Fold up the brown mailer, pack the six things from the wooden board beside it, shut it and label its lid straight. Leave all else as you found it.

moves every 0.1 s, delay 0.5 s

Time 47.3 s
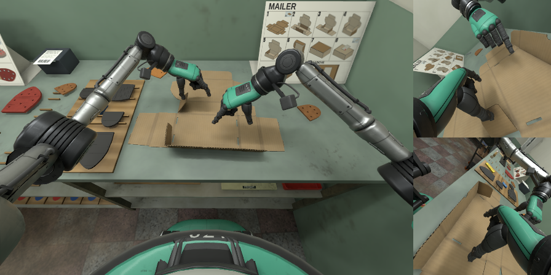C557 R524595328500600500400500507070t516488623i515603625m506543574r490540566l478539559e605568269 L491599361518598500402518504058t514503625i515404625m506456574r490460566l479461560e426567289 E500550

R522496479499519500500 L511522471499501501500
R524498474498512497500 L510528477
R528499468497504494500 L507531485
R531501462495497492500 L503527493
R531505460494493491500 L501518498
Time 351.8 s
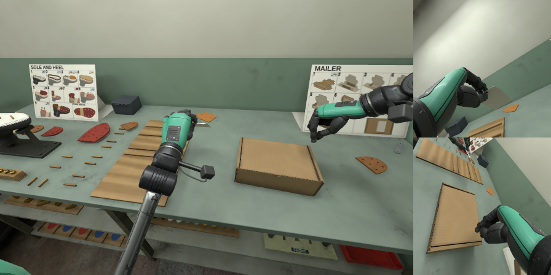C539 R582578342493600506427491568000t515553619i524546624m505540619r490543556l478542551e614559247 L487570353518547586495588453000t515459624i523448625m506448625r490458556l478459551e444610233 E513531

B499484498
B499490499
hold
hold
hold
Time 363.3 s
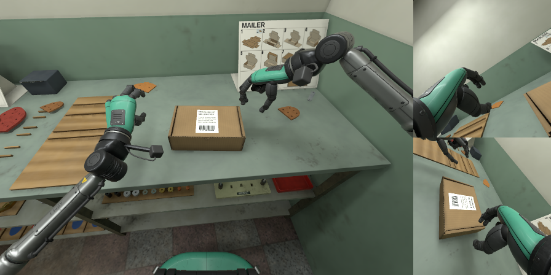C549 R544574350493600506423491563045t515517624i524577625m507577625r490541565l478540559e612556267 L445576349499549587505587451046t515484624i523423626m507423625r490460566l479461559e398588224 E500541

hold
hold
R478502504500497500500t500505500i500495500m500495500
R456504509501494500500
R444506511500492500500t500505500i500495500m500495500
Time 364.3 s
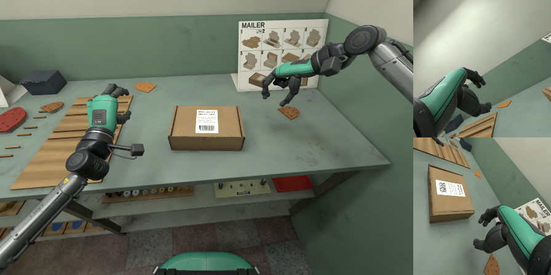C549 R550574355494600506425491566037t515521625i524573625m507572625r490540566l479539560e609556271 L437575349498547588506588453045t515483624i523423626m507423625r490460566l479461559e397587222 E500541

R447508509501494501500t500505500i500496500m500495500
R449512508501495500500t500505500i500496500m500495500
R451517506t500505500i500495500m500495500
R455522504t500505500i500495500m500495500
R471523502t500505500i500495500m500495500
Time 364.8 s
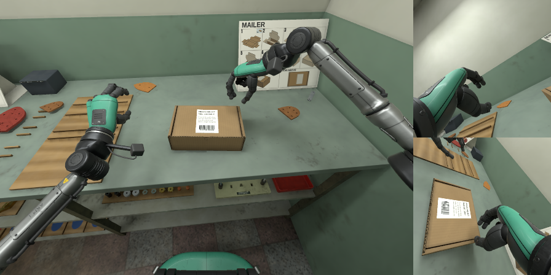C549 R523576361493600504417492556023t515528625i524567625m507565625r490540566l479539560e592558284 L437575349497547588506588453045t515483624i523423626m507423625r490460566l479461559e397587222 E500541

R489520501t500505500i500495500m500495500
R500518500t500505500i500495500m500495500
R502515500500500501500t500505500i500495500m500496500
R501509500t500504500i500495500
Rt501511496i499495498m499495497r500500499l500500499
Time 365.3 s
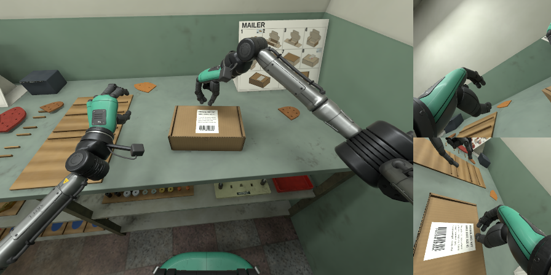C549 R498585364493600504414492551008t515535625i524559625m507557625r490540566l479539560e576560291 L437575349498547588506588453045t515483624i523423626m507423625r490460566l479461559e397587222 E500541

R500508501t502524489i497489495m498488493r500500497l500500498
R500508501t505537479i495484491m498482489l501500497
R500505501t506538477i495482491m500482489r500500497
R500495500i494483491m500487492r500500497l501501497
R501484499t504520486i495488494m499493495r500500497
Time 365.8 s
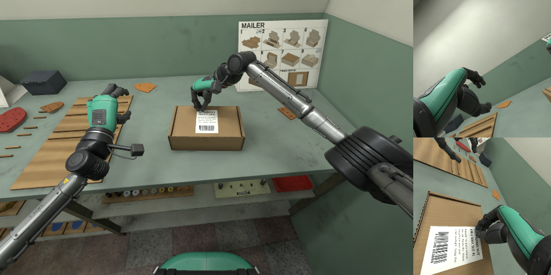C549 R497590365492600505414491551000t515541625i524552626m507551626r490540566l479539560e575562290 L437575349498547588506588454045t515483624i523423626m507423625r490460566l479461559e397587223 E500541

R501484500i495487493r500500497l500500498
R501492500t504520486r500501497l500500498
Rl500500498
Rr500501498l500501498
Rr500501498
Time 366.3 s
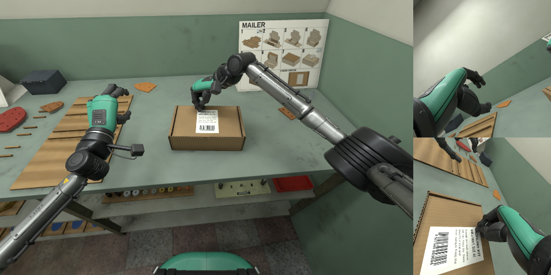C549 R497590364492600504414491551000t516560617i524547623m505540619r490540561l479540555e576561290 L437575349498547588506588453045t515483624i523423626m507423625r490460566l479461559e397587222 E500541

Rl500501499
R510494497t503515490i496491495m500497498r500501500
R528482494t500493501i499505500m501513504r500499502l501499503e524493495
R544476491500501500500t499466507i500522503m501527506r500499506l500499503
R551478489500503500500t499459508i501525503m501531506l500499506
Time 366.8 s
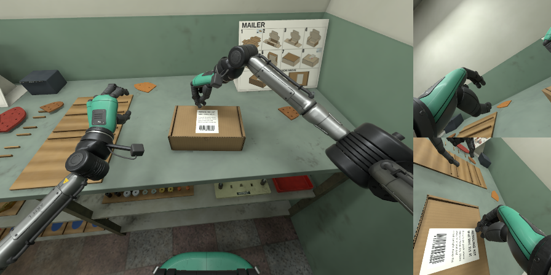C549 R497586364492600504414491551000t516560617i524547623m505540619r490541557l478540552e576561290 L437575349498547588506588453045t515483624i523423626m507423625r490460566l479461559e397587222 E500541

R552485487499505500500
R552490487499506500500t499460510i502522504r500500502l501499504
R553494486499507500500i499513501m501519505r500500502l500500502
R554494485499508500500t500492500r500500502l500500501
R555494485499508500500m500504500r500500502
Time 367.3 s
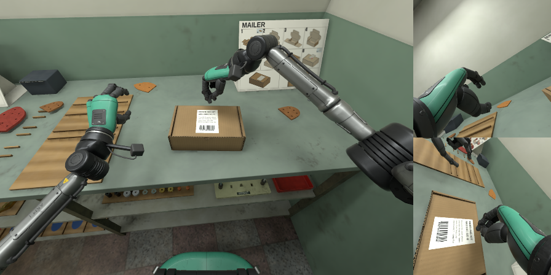C549 R512579361492600505415491552000t516557615i523552622m505545615r490540562l478540555e588559286 L437575349498547588506588453045t515483624i523423626m507423625r490460566l479461559e397587222 E500541

R554494486499508500500
R554495486500508500500e532487467
R554495486500508500500
R543495488499506499500
R521498494
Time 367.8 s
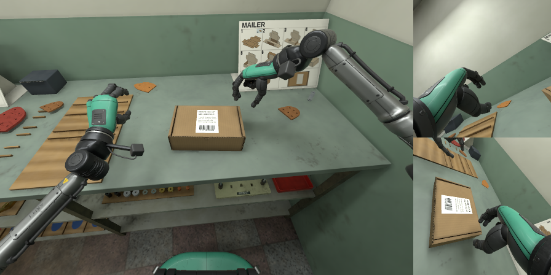C549 R539575354493600506423491563044t515517625i524577626m506576626r490540565l478539559e607558273 L437575349498547588506588453045t515483624i523423626m507423625r490460566l479461559e397587222 E500541

R505500499499501500500
hold
hold
hold
R500499499
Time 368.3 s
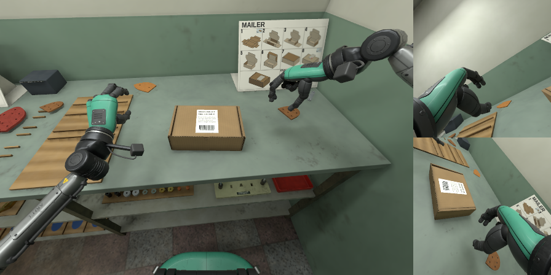C549 R561572348494600507430491571045t515517625i524577626m506577625r490540566l478539559e619552259 L437575349498547588506588453045t515483624i523423626m507423625r490460566l479461559e397587222 E500541

hold
hold
hold
R500500500
hold
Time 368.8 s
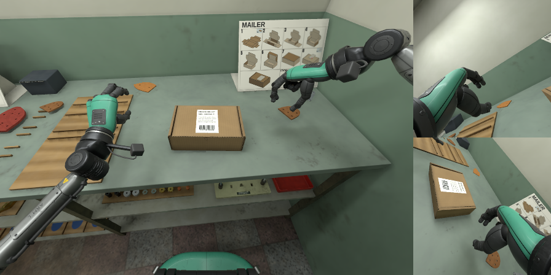C549 R561572348494600506430491571045t515517625i524577626m506577625r490540566l478539559e619552259 L437575349498547588506588453045t515483624i523423626m507423625r490460566l479461559e397587222 E500541

hold
hold
hold
hold
hold
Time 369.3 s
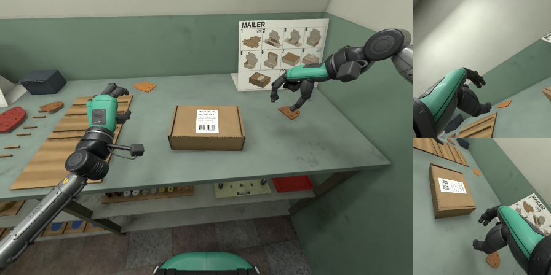C549 R561572348494600506430491571045t515517625i524577626m506577625r490540566l478539559e619552258 L437575349498547588506588453045t515483624i523423626m507423625r490460566l479461559e397587222 E500541

hold
hold
hold
hold
hold
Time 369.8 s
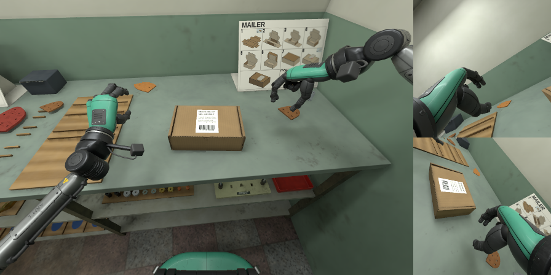C549 R561572348494600506430491571045t515517625i524577626m506577625r490540566l478539559e619552258 L437575349498547588506588453045t515483624i523423626m507423625r490460566l479461559e397587222 E500541

done
